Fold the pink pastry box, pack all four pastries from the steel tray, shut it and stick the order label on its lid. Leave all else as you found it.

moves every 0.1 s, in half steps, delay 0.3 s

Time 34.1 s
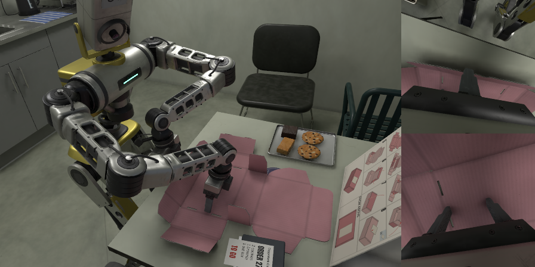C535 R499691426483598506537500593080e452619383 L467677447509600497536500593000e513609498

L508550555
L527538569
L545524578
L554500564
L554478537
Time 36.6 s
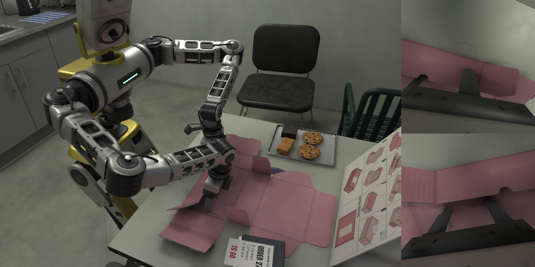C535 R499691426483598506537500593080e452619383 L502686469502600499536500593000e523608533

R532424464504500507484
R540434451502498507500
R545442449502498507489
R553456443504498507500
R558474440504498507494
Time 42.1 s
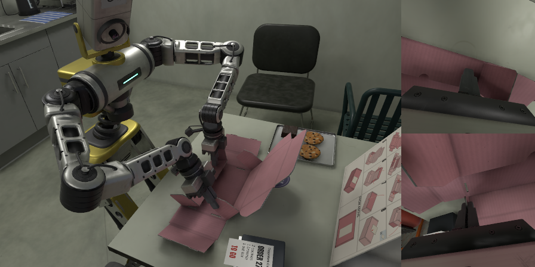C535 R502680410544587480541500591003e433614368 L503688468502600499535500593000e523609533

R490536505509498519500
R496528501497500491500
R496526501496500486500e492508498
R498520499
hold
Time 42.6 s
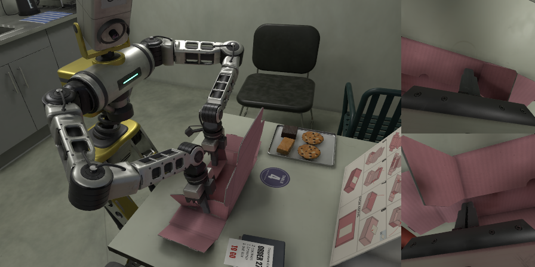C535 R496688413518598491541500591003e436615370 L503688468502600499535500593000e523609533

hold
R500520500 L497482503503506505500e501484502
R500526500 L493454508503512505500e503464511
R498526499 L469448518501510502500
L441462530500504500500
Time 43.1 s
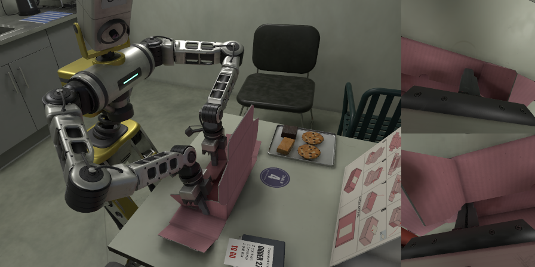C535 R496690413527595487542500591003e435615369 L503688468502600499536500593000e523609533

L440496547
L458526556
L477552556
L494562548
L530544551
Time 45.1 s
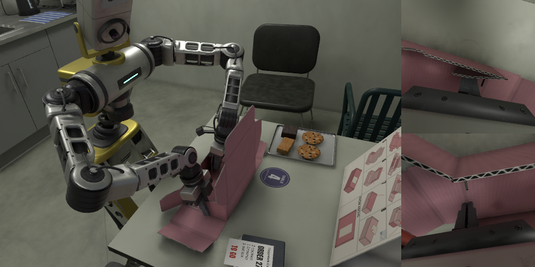C535 R496691413527596487542500591003e435616370 L504689465480598501541507591000e523610529

hold
hold
R499524498 L511492505497502491500
R499526498 L525480508493502481500
L536472507491502474500e504462520
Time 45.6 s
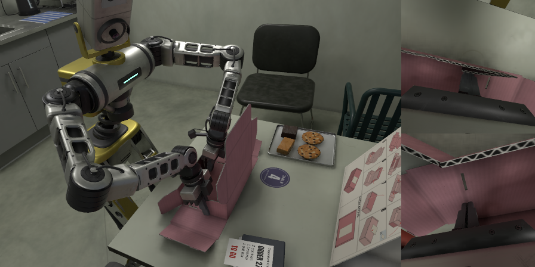C535 R496691414527596488541500591003e435615370 L498689463481598507541502591000e523610526

L537470509490502476500e504462522
L546456520494500486500e502458540
L551442532e500460554
L536438538
L511450539
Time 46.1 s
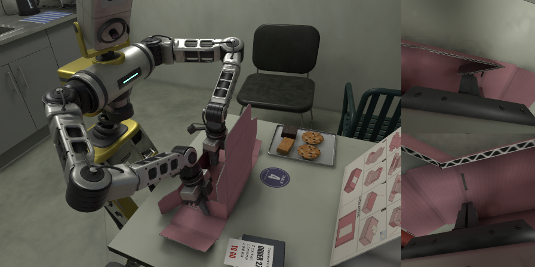C535 R496691414527596488541500591003e435616370 L503685465496600501542500591000e523603530

L501478523
L502506507
L512528495
L519534491
L515524492
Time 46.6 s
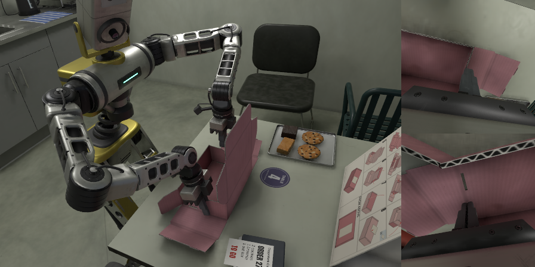C535 R496691414527596488541500591003e435615370 L510671474500600499542501591000e523595542

L505514497
L500492500
L500474508
L508472536498496501500
L516486570493490504500
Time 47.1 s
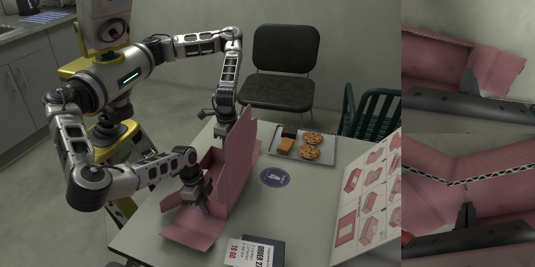C535 R496691414527596488541500591003e435615370 L514675473500600499542501591000e523598541

L522496586489488507500
L521500588489488507500
L522508586491488508500
L523518584492486506500
L524530580492486506500
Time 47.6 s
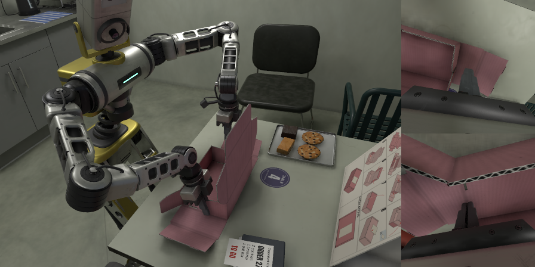C535 R496691414527596488541500591003e435615370 L516671486497600495537506593000e519597558

L525536575492488506500
L523536563492490506500
L517532547494492505500
L512522531497494503500
L509514517
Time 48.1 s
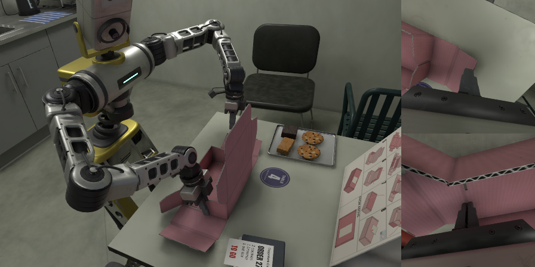C535 R496691414527596488541500591003e435615370 L522676508493599485525516595000e506601582

L506506508
hold
hold
hold
hold
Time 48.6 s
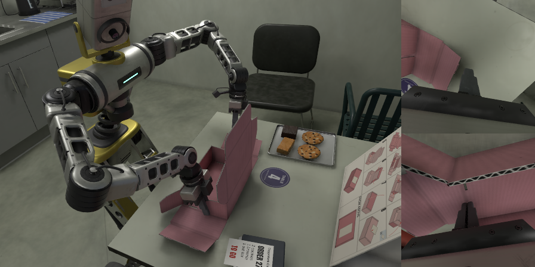C535 R496691414527596488541500591003e435615370 L524681516491598481520520596000e501603588

hold
hold
L503502497
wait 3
L495536490495496503500
L487562479492494506500e518510482
L483544466487496509500
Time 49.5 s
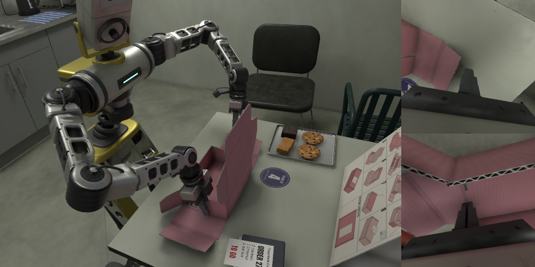C535 R496691414527596488541500591003e435615370 L525681516491598482520520596000e501603588

L483502453481500507510
L479470452479502508500
L473450444476504510529
L476446449477508508500
L477450451473512506527
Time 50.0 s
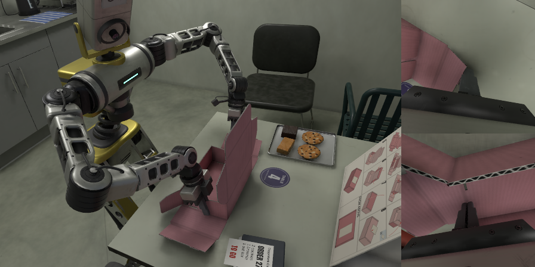C535 R496691413527596488541500591003e435616370 L522688510488595473517529594005e503605585

L475464451471514506500
L479476446470514503511
L476492441468516503500
L476502434467514505493
L475502432472512504500e526514468
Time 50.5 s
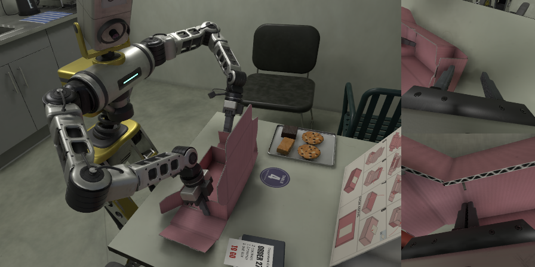C535 R496691413527596489542499591003e435616370 L515675497478585452521552583061e502605586

L475500432481508501500
L476504441504504495500
L479510452522502490494
L486514464524500489500
L491520474522500490496
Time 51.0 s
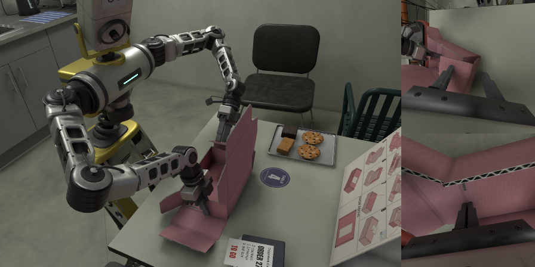C535 R496691413527596488541500591003e435616370 L509674481470570436528571565065e508608580

L496520484521502494500
L500520494520502498500
L501522498520502498497
L501524498521502498493
L501532498527504500500
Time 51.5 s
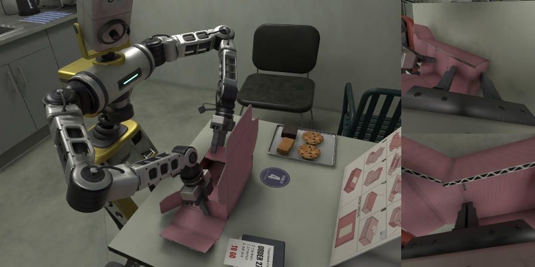C535 R496691413527596488541500591003e435616370 L504677471476583450535556575055e517603565

L501538496529504500496
L501536498527504502500
L499530498522504503497
L500522500522502503500
L501520498523502501497
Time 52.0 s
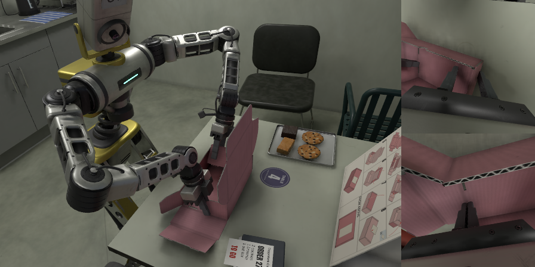C535 R496691413527596488541500591003e435616370 L504683471477593470537537585045e521601553

L501518498523504501500
L500516500525504499497e504494447
L500516500525502499500e502494446
L500514500525502501484
L500506506523504513500
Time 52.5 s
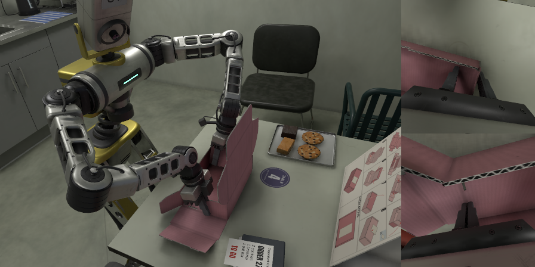C535 R496691413527596488541500591003e435616370 L505687472476597489539519590042e523601540

L498498508519502527490
L498492512517500532490
L498488512515500534490
L499492510510500528490
L500500506508498521488
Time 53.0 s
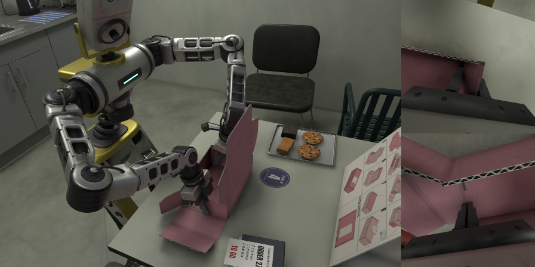C535 R496691413527596488541500591003e435616370 L505689473472595513542500591026e523602529

hold
hold
hold
hold
L500504500503498509504
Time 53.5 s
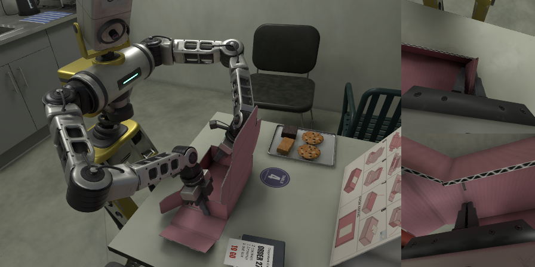C535 R496691413527596488541500591003e435616370 L505687475456587521543500590013e523605527

hold
hold
hold
hold
L499504498503496509504
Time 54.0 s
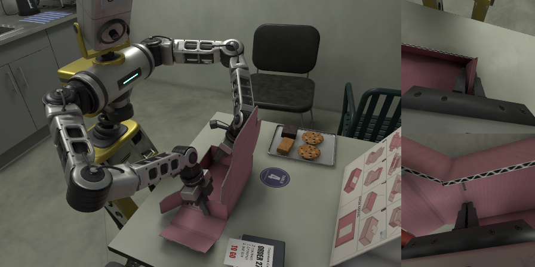C535 R496691413527596488541500591003e435616370 L505687476455587521543500590011e523605527

L499502498
hold
L499504498
L499510498
L499518498
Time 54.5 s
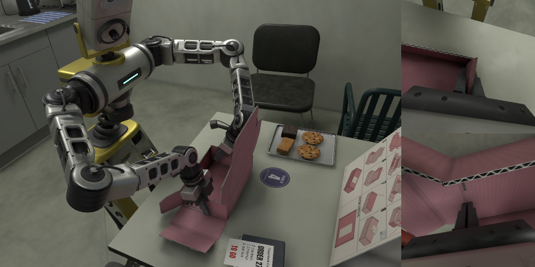C535 R496691413527596488541500591003e435616370 L505687476455587522543500590010e523606527

L499526498
L499532498
L499534498
hold
hold
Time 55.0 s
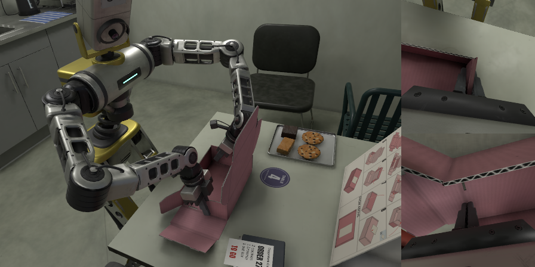C535 R496691413527596488541500591003e435616370 L505687476455587522543500590010e523606527

L496528499
L496528499506496514510
hold
hold
hold
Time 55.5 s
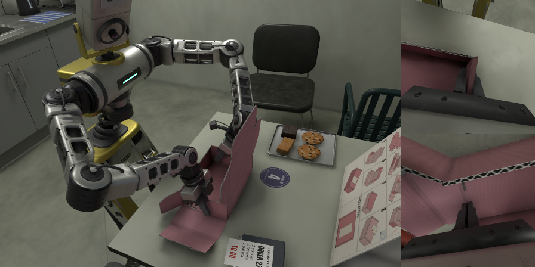C535 R496691413527596488541500591003e435616370 L505688476457588521543500590010e523606527

hold
L496524505510502516493
hold
hold
L497524503508502515497
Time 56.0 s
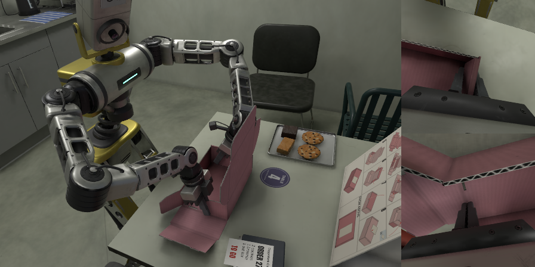C535 R496691413527596488541500591003e435616370 L505688475457589518541501591020e523606528

hold
hold
L496528505
L496534505
hold
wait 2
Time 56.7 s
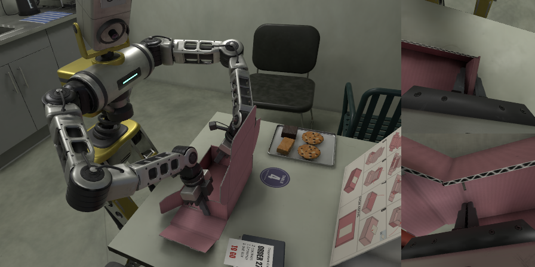C535 R496691413527596488542500591003e435616370 L505688475458589519541500591014e523606528

hold
hold
L496516507
L497504510509500517496
L495502509509500517504
L496506505508498515504
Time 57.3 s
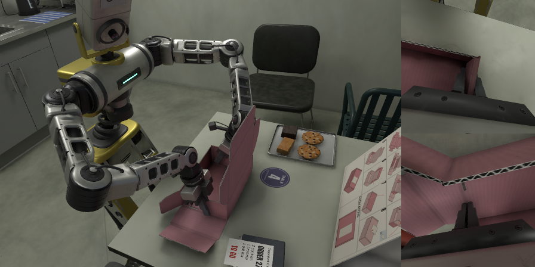C535 R496691413527596488542500591003e435616370 L505689475459589518542501591013e523606528

L499508504507498512500
L499508504507498512504
hold
hold
hold
L499510504
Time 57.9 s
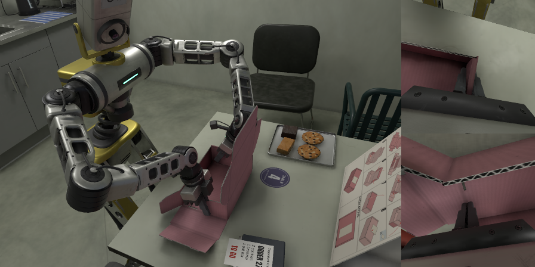C535 R496691413527596488542500591003e435616370 L505688476456588520543500590010e523606528

L499518504505496510504e498512491
L497528503505496510500
L497536503
L497542503
hold
hold
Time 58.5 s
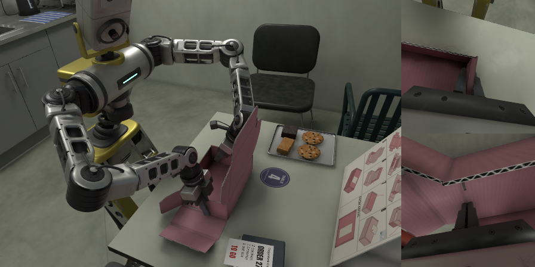C535 R496691413527596488542500591003e435616370 L505688476457588521543500590009e523605527

hold
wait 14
L494536505509496517510
L494536505509496517503
hold
hold
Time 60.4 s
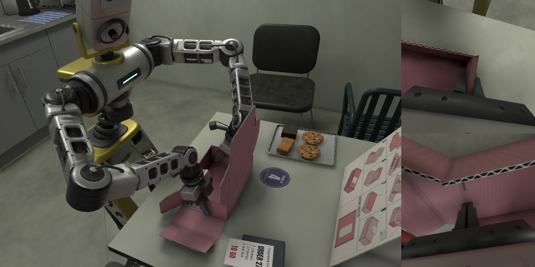C535 R496691413527596488542500591003e435616370 L506688475459589519543500590009e523605527

hold
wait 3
L493506508
L492486506513502521487
L493484504
hold
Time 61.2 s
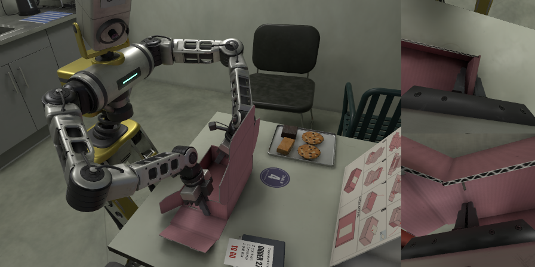C535 R496691413527596488542500591003e435616370 L506689475459590518541501591013e523605528

hold
R496528499
hold
hold
hold
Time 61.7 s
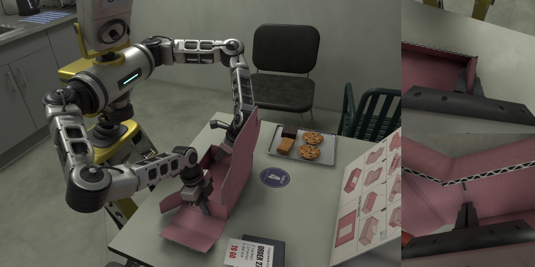C535 R496691413526596489541499591003e435616369 L505686476456587521542499591009e523605527

L496512501503500511504
L498522501
L498526501
L498528499
L498530501
hold
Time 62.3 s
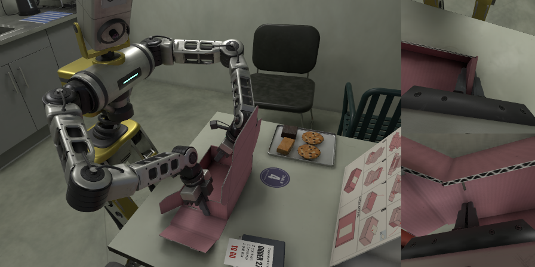C535 R496691413527596488541500591003e435616370 L505687476455587520542500591009e523606528

hold
hold
L498530499505500510500
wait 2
L498530499505500510510
L498530499505500510503
L498532501
L497530503
L497530503
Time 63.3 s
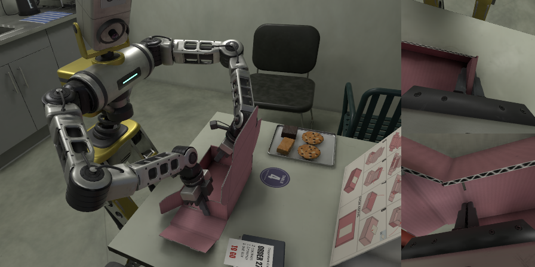C535 R496691413527596488541500591003e435616370 L505688476456587520542500591010e523606527

hold
hold
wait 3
L498528508510502516496
hold
L498528508510502514496
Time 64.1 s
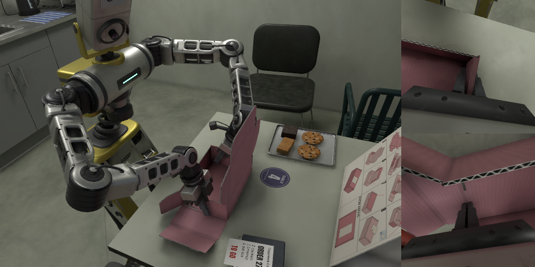C535 R496691413527596488541500591003e435616370 L505688475457589518541501591013e523606528

L498528508510502516504
hold
L498530508
L497532510
L499536510
L499538510510500516504
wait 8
L500540513510500516490
hold
hold
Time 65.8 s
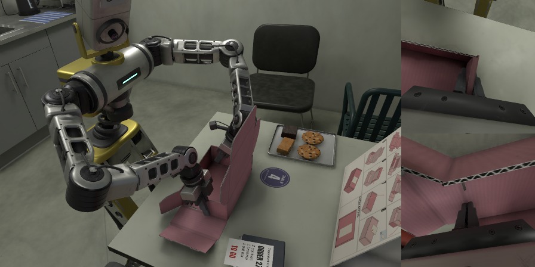C535 R496691413527596488541500591003e435616370 L505688475457589518542501591010e523606528

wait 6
L498520508508500509500
L496504505505500506500e500496494
L495500503505500504500e500496494
Le499502496
hold
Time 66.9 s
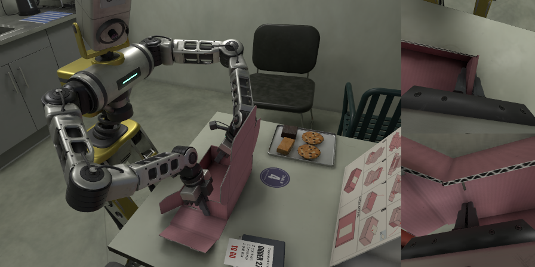C535 R496691413527596488541500591003e435616370 L505688475457589519542501591009e523606528

hold
hold
L499514504505500512505
L500524506507500517500
L502530509509500517500
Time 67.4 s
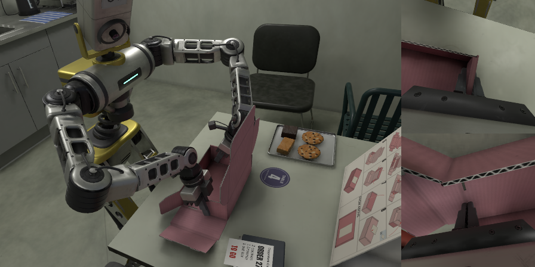C535 R496691413527596488541500591003e435616370 L505688475459589519541500591009e523605528

L501540511
L503542511
L503542511508500515505
L501540511
hold
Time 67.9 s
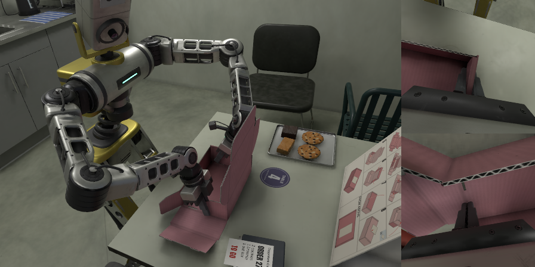C535 R496691413527596488541500591003e435616370 L505688475458589519542501591009e523606528

hold
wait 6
L501538511509500517510
L501540511509500517503
hold
L500540513
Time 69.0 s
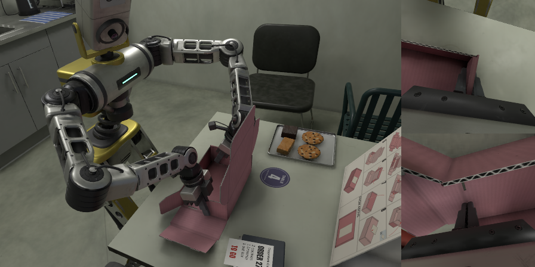C535 R496691413527596488541500591003e435616370 L505689475459589518542501591009e523606528

L500540515
L500540515
hold
hold
hold
